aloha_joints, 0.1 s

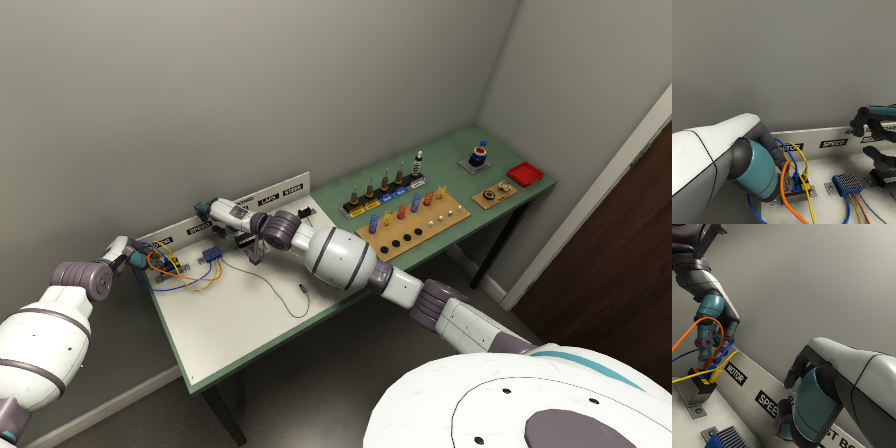R joints 67 20 -42 81 29 -21 12, 951 23 923, 59 37 -72, 61 37 70, 9, tips 24 37 133, 26 79 135, 9 54 92. L joints 98 46 -84 79 77 -33 51, 918 192 905, 4 -55 -83, -100 -8 1, 0, tips 22 -46 153, 25 -71 155, 9 -56 80. Torso joints 456. Base. Camera 180 145 1769, 52 -39 -76, -55 -83 5
[1.711, 0.803, -1.468, 1.380, 1.347, -0.580, 0.891, 0.00, 0.022, -0.046, 0.153, 0.025, -0.071, 0.155, 0.009, -0.056, 0.080, 1.172, 0.355, -0.734, 1.422, 0.509, -0.372, 0.203, 0.08, 0.024, 0.037, 0.133, 0.026, 0.079, 0.135, 0.009, 0.054, 0.092, 0.456, 0.000, 0.000, 0.000]

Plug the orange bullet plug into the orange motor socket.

[1.710, 0.801, -1.469, 1.378, 1.347, -0.580, 0.890, 0.00, 0.023, -0.059, 0.149, 0.027, -0.059, 0.151, 0.009, -0.056, 0.079, 1.173, 0.355, -0.735, 1.421, 0.510, -0.372, 0.203, 0.08, 0.024, 0.037, 0.133, 0.026, 0.079, 0.135, 0.009, 0.055, 0.092, 0.456, 0.000, 0.000, 0.000]
